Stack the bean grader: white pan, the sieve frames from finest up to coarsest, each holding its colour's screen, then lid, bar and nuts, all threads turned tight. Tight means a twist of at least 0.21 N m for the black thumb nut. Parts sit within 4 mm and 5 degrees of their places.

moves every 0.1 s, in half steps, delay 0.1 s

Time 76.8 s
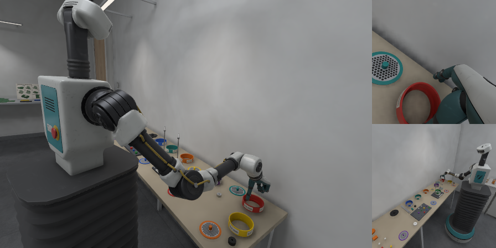C515 R592632440500600500580500560096t515488623i523604625m506607625r490540566l479539560e503587386

hold
Rt501494498i498503499m498505499
Rt501493497
hold
Ri500503499m499503500
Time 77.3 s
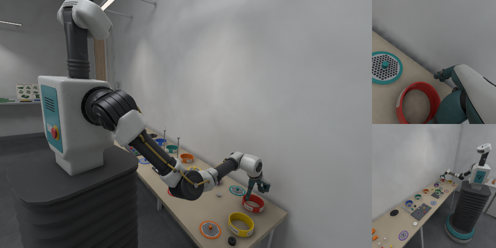C515 R592632440500600500580500560096t515484622i522606624m504610625r490540566l479539560e503587385

Rm500502500
Ri500503499
Ri500503499
hold
Ri500503499
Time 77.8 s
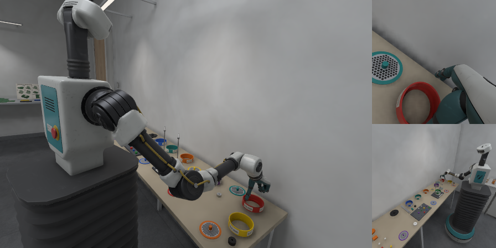C515 R592632440500600500580500560096t516481620i522610623m504613624r490540566l479539560e503587385

Ri500504498
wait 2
R498510500
R496524499
R496538499
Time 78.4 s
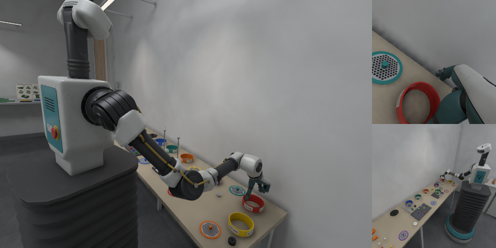C515 R592634440500600500580500560096t516481620i522612621m504613624r490540566l479539560e503587386

R496544499
R498536500
R498524500
R498510500
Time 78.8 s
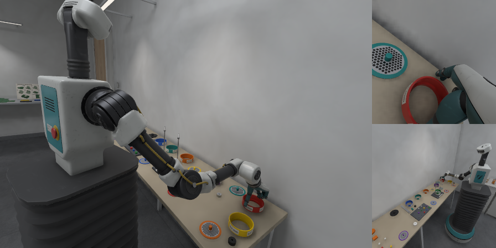C515 R592642440500600500580500560096t516481620i522612621m504613624r490540566l479539560e502588388

R496500499
hold
hold
hold
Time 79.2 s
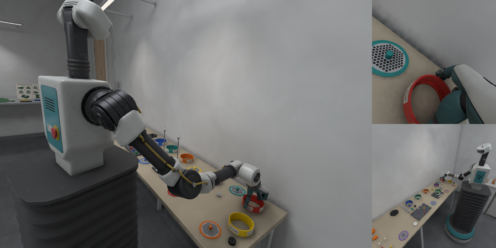C515 R592643440500600500580500560096t516481620i522613621m504613624r490540566l479539560e501588388

Rt499513504i502489504m502488501
hold
Rt499508503i502494502
Rt500506503i500498501m501495500
Rm500495500
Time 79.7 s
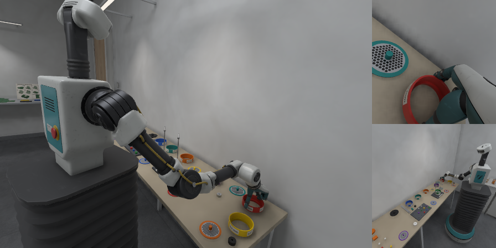C515 R592643440500600500580500560096t514484621i524607624m506602625r490540566l479539560e502588388

Rm501500500
Rt500512504i500494502m500497500r500500499l500500499
Rt500513504i500493502m500496500r500500498l500500498
Rr500500497
R498496500t500511503m500494501l500500498
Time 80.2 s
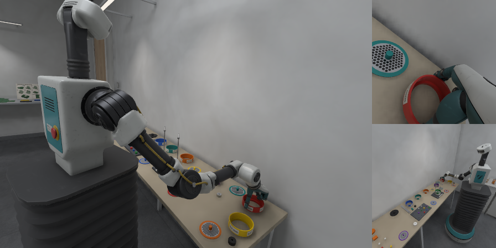C515 R592643440500600500580500560096t515486622i524606624m506601625r490540565l479539559e502588388

R498484500
R498464500t500512503i500494502m500492501r500501498l500501498
R496436501t500513503i500493502
R493410503500502500500
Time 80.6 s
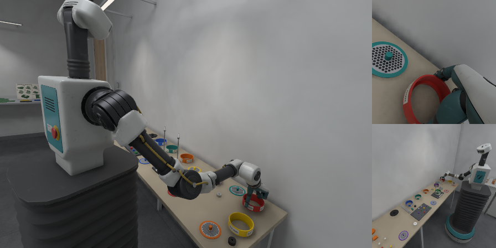C515 R592639440500600500580500560096t515488623i524605625m506601626r490541562l479540556e502588386

R489396506500504500500t500515503i499492502m500491500r500501498l500501498
R484390512500508500500
R482390514500510500500t500517504i499491503m500489501
R480392515500510500500
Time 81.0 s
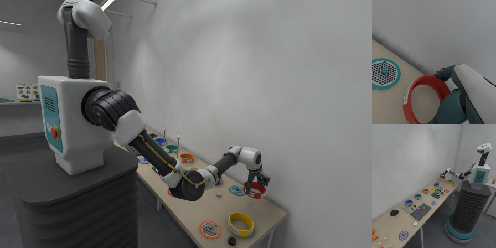C515 R590619441500600500583500556096t515489623i524604625m506601625r490542560l478541554e504586384

R482406514500508500500t500519504i499490503m500488500r500500499l500500499
R484428510500506500500t500521504i499489503r500500498
R489454506t500523505i499489503l500500499
R493478503t500524505i499488503m500488500l501500499
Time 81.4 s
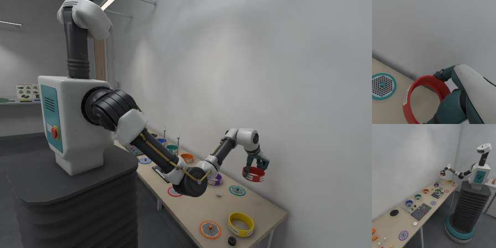C515 R587602444500600500586500552096t514488623i524604625m506600626r490542558l478541553e506584387

Rt500526505m500487500r499501499
hold
Rt501528505i498487503m500486500r500501499l500501499
B500500501
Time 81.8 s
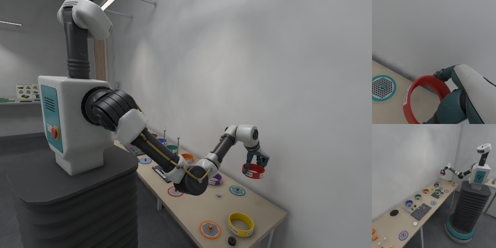C515 R587600444500600500586500552096t514488623i524604625m506600626r490542558l479541553e506583387

B498504508
Ri499486504m501484500r500500499l500500499 B494511520
B490519535
B486525548
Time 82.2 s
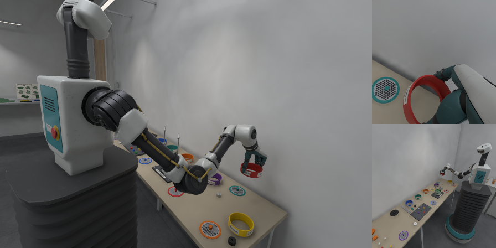C515 R582601451500600500583500555096t515488623i524604625m506600626r490543557l478542551e502583394

B483531559
B480534566
Rm501487500 B478537571
B478537572
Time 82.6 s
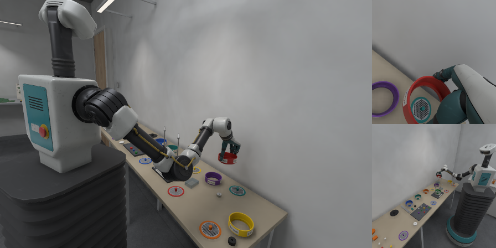C515 R554600485500600500572500570096t514487623i525603625m506599626r490543556l478542551e487583414

B479536571
B480533567
B483529558
B486525548
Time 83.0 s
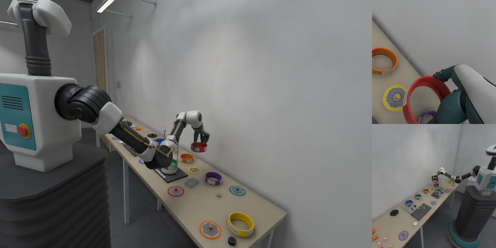C515 R522600512500600500558500582096t514487623i525603625m506599626r490543556l478542551e471583427

B490519536
B494511522
hold
hold
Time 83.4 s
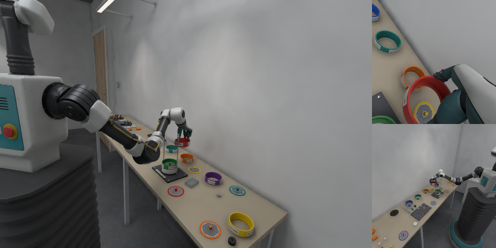C515 R499600525501600500548500588096t514487623i525603625m506599626r490543556l478542551e459583436

R488510488500508500500 B500500500
R465522475500518500500
R441534461500526500500
R435542450500530500500
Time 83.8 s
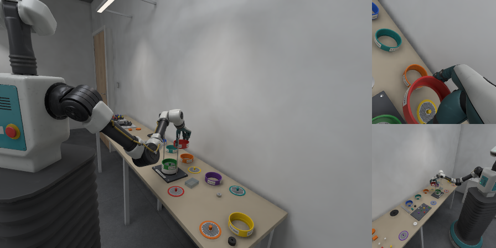C515 R496604522500600500555500584096t514487623i525603625m506599626r490543556l478542551e455589431

R439550445500526500500
R451548446500520500500
R469542461
R481536477
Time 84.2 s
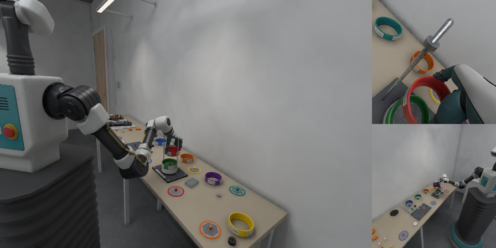C515 R484614511500600500568500573096t514487623i525603625m506599626r490543556l478542551e446598421

R489532490
R494528497
R498516500i497486503
hold
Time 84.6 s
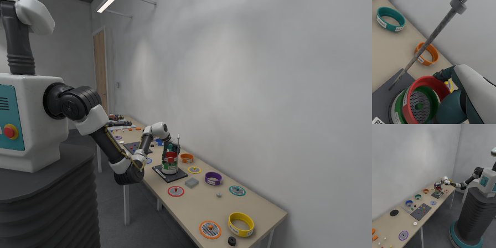C515 R483621510500600500568500573096t514487623i525603625m506599626r490543556l478542551e445599419

hold
hold
R496496497506502503500
R496496497510502503500
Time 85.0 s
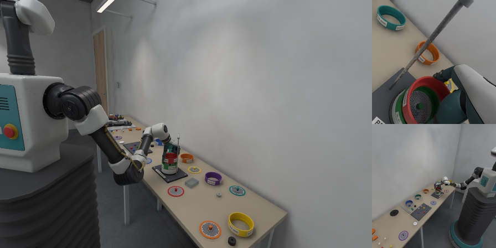C515 R483622510500600500568500573096t514487623i524603625m506598626r490543556l478542551e445599418

R497500495512500504500
R497504495510498503500
R496508497506500503500
R498512500
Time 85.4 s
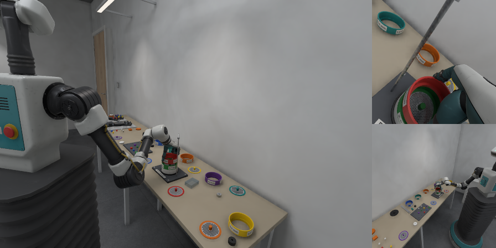C515 R482623509497600507569497573096t514487623i524603625m506598626r490543556l478542551e446599413

R498512500
R498508500
R498502500
hold
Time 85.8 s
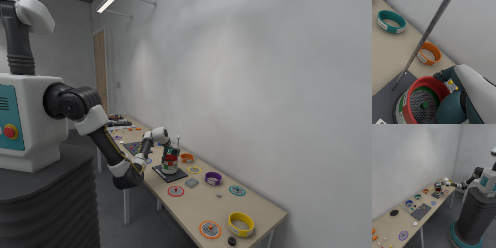C515 R482625509497600508569497572096t514487623i524603625m506598626r490543556l478542551e446600413

hold
Rt502501501i501507498m500507500
Rt501488495m500511498
Rt501486494i502506498m501511498
Rt500486493i502507497m501510498
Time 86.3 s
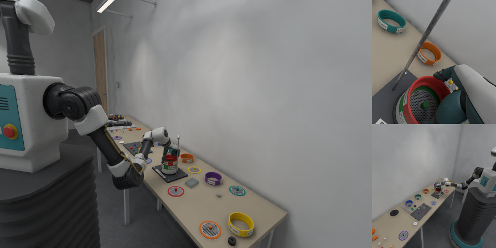C515 R482626509497600508569497572096t515481621i525607624m506606625r490543556l478542551e446600413

Rt500497499i499507497m499505500
Rt500503502i497505498m498503500
Rt500507503
Rt500504502m499500500
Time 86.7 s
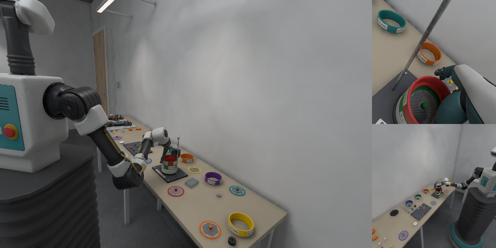C515 R482626509497600508569497572096t516477619i524614621m505613625r490543556l478542551e446600413

Rm499500500
Ri499500500
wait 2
R498484500
R498468500
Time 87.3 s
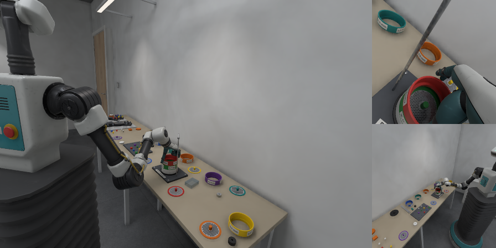C515 R482625509497600507569497572096t516481620i522614621m504613625r490543556l478542551e446600413

R498454500
R498452498
R498466498
hold
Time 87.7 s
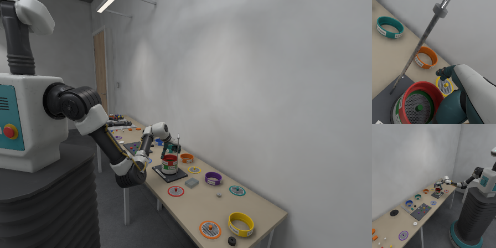C515 R482617509497600508569497572096t516481620i522614621m504613625r490543556l478542551e449598414

hold
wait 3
R498498502
hold
hold
